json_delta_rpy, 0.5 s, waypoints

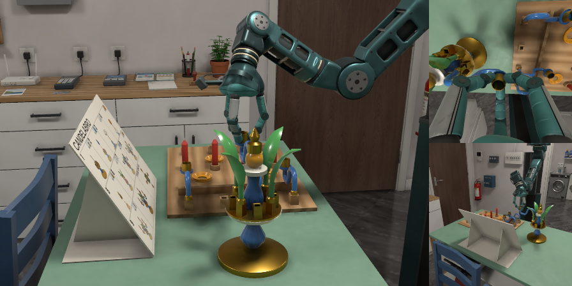R 534 -229 227, 4 5 -100, -91 -41 -6, 19, tips 0 -20 152, 13 8 151, -16 9 151. Base. Camera 1269 541 571, -61 -72 -32, -76 65 -1

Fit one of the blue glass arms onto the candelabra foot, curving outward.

{"arm": {"position": {"x": -0.7, "y": 0.2, "z": -17.7}, "rotation": {"roll": 0.1, "pitch": 0.0, "yaw": 0.0}, "grip": 0.03, "thumb": {"thumb_x": 0.0, "thumb_y": 24.8, "thumb_z": -13.9}, "index": {"index_x": -24.0, "index_y": -16.0, "index_z": -17.0}, "middle": {"middle_x": 26.1, "middle_y": -21.0, "middle_z": -20.1}}}
